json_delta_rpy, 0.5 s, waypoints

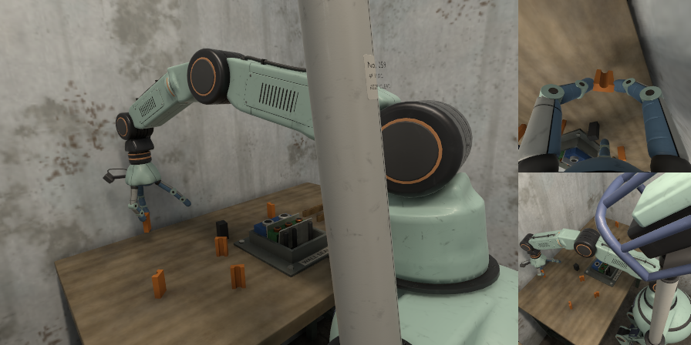R 645 161 91, -1 0 -100, 53 -85 0, 89, tips 0 -25 147, 18 12 147, -97 56 127. Base. Camera -226 421 397, 77 -59 -24, -62 -78 -6

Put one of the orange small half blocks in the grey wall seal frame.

{"arm": {"position": {"x": -0.3, "y": 0.9, "z": 47.1}, "rotation": {"roll": 0.0, "pitch": 0.1, "yaw": 0.0}, "grip": 0.53, "thumb": {"thumb_x": 0.0, "thumb_y": 6.3, "thumb_z": -1.9}, "index": {"index_x": -5.5, "index_y": -7.9, "index_z": -3.4}, "middle": {"middle_x": -0.1, "middle_y": -0.5, "middle_z": 0.2}}, "base": {"forward": -0.1, "left": 0.0, "turn_left": 0.0}}
